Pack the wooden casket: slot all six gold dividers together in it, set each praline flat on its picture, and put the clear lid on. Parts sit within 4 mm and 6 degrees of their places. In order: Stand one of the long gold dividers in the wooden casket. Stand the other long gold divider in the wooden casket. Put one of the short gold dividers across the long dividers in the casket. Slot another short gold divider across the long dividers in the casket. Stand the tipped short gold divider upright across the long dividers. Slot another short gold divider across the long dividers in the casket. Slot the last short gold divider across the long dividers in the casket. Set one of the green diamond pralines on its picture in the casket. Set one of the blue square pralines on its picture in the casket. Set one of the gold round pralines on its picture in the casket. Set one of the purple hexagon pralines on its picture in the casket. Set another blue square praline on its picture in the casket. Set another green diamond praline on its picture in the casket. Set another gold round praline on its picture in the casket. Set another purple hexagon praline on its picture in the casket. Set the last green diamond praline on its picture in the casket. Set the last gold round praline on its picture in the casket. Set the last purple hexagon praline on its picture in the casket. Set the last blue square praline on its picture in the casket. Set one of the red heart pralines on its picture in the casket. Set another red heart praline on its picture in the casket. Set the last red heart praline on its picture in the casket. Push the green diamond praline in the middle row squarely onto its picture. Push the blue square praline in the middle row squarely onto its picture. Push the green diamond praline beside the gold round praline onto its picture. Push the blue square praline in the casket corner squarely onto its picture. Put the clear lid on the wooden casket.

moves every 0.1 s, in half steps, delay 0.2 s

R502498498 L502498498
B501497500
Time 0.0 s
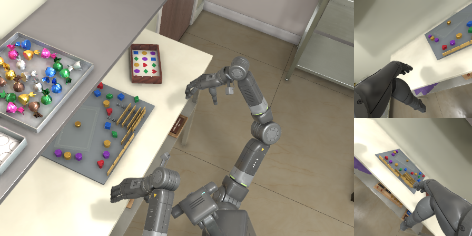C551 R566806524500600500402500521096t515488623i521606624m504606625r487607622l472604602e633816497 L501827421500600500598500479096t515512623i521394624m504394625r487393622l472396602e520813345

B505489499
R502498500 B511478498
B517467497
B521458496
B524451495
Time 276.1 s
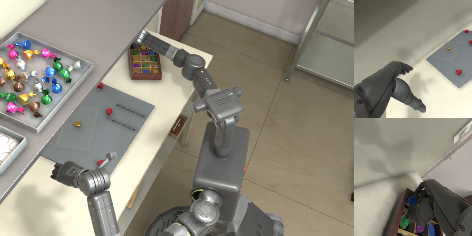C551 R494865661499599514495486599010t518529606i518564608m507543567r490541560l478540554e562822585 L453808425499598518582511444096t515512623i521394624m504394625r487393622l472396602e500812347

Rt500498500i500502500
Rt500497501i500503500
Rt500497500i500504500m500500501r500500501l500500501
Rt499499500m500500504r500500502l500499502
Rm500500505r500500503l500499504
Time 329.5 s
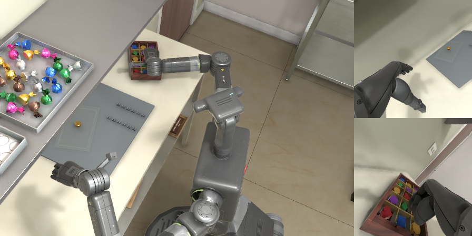C551 R509860627496590544490456589000t521544580i517548624m506544575r490540566l478539560e593819590 L453808425499598518582511444096t515512623i521394624m504394625r487393622l472396602e500812347

R502514500
R502510498
R502506498
R502502498
hold
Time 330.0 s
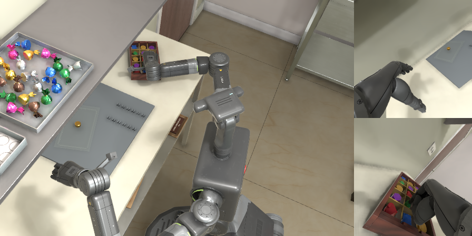C551 R509864627496589545491455589000t521544580i517548624m506544575r490540566l478539560e592820590 L453808425499598518582511444096t515512623i521394624m504394625r487393622l472396602e500812347

hold
R502498498500502500500
R504498500500506500500i500501500
R504498500500512502500
R504498500500516502500
R502498498500514500500i500499500
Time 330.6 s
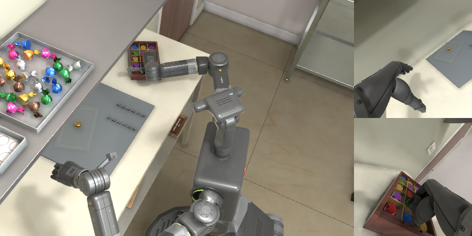C551 R509864628497589545494455589000t521544580i517548624m506544575r490540566l478539560e590820590 L453808425499598518582511444096t515512623i521394624m504394625r487393622l472396602e500812347

R502498498500510500500
R502498498500506500500i500498499
Ri500499500
R502492500i500501500
R502488500498500500500
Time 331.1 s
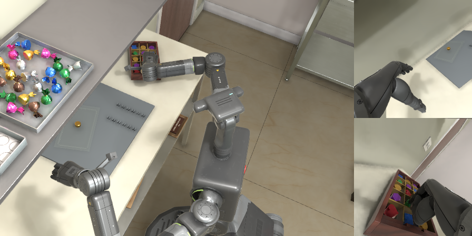C551 R510864627501589545502455589000t521544580i517547624m506544575r490540566l478539560e587821590 L453808425499598518582511444096t515512623i521394624m504394625r487393622l472396602e500812347

R504484502490500501500
R505482508476500500500i500499500
R507476515454500500500i500498500e512478501
R510470521438500500500i500499500
R510472517442500501500
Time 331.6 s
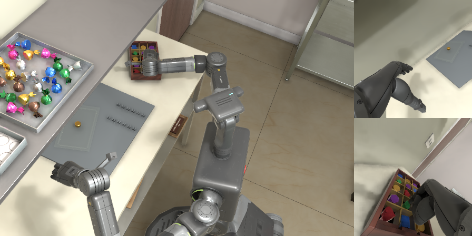C551 R510861629501595530502470595000t521544580i517547624m506544575r490540566l478539560e589819590 L453808425499598518582511444096t515512623i521394624m504394625r487393622l472396602e500812347

R507480511458500502500i500501500
R502488504480500502500
hold
hold
R502498498500500500500i500502501
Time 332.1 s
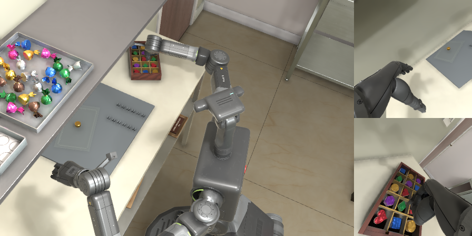C551 R511858630500600500502500600000t521544580i518545624m506544575r490540566l478539560e589816590 L453808425499598518582511444096t515512623i521394624m504394625r487393622l472396602e500812347

hold
R502498498
R502496498
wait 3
R501496494504498500500
R501498486510496501500
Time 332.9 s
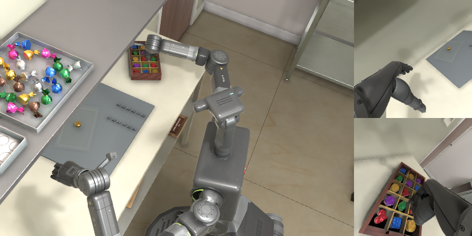C551 R511858630500600500502500600000t521544580i518547624m506544575r490540566l478539560e589816590 L453808425499598518582511444096t515512623i521394624m504394625r487393622l472396602e500812347

R502498476520494500500
R501498466528490501500
R500498454536486501500
R499500448540484502500
R499500450540486502500
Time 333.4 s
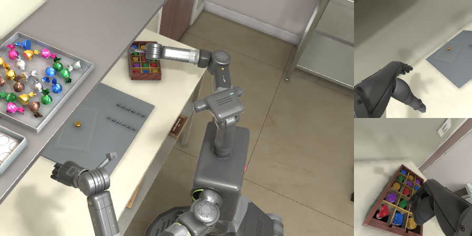C551 R511858624499598521494479597000t521544580i518547624m506544575r490540566l478539560e592817590 L453808425499598518582511444096t515512623i521394624m504394625r487393622l472396602e500812347

R500502454537486505500
R501510464526490504500
R502518476518492502500
R501520488510496501500
R501518494
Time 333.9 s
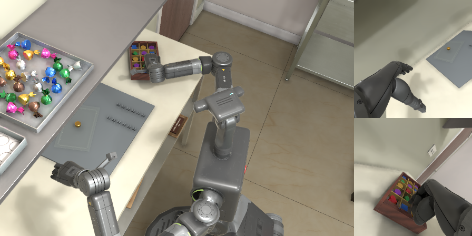C551 R511860616493589544486455588000t521544580i518547624m506544575r490540566l478539560e594819590 L453808425499598518582511444096t515512623i521394624m504394625r487393622l472396602e500812347

R500514498
R502512498
R502508498
R502504498
hold
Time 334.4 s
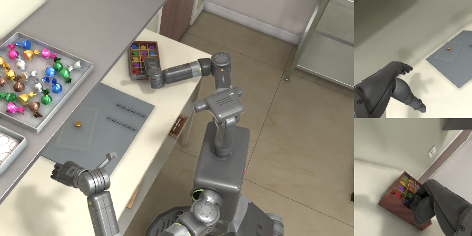C551 R510864616493589545486454588000t521544580i518547624m506544575r490540566l478539560e594819590 L453808425499598518582511444096t515512623i521394624m504394625r487393622l472396602e500812347

Ri499501500
R502498500500504500500
R502498500500510500500
R502498502500518500500
R502498502500524500500
R502498502500522500500
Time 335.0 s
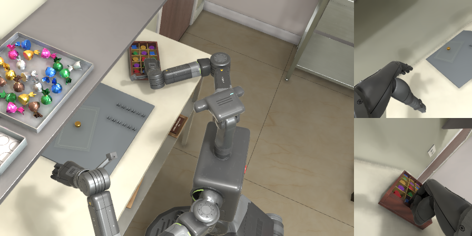C551 R511864616495589545489454588000t521544580i518546624m506544575r490540566l478539560e591820590 L453808425499598518582511444096t515512623i521394624m504394625r487393622l472396602e500812347

R502498502500514500500i499503501
R502498500500508500500
R502496500i499504501
R502492498
R502488500498500500500
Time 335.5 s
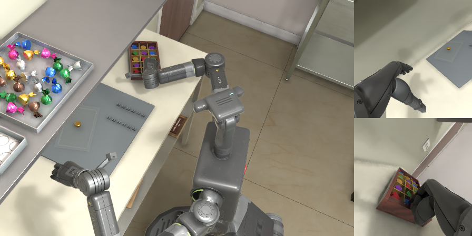C551 R511864616501589545501455589000t521544580i517547624m506544575r490540566l478539560e586821590 L453808425499598518582511444096t515512623i521394624m504394625r487393622l472396602e500812347

R502484502488500501500
R505482508476500500500i500502501
R509476515454500500500
R514472521440500502500
R512472517442498503500i499500500
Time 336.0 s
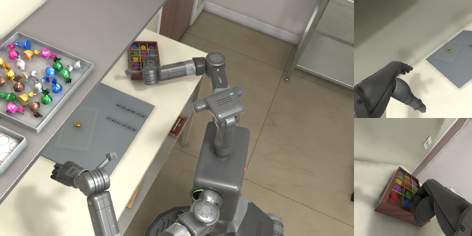C551 R511862617501593535502464593000t521544580i517547624m506544575r490540566l478539560e589819590 L453808425499598518582511444096t515512623i521394624m504394625r487393622l472396602e500812347

R509480509458498502500i500499500
R502488504
R502494500492500501500
hold
hold
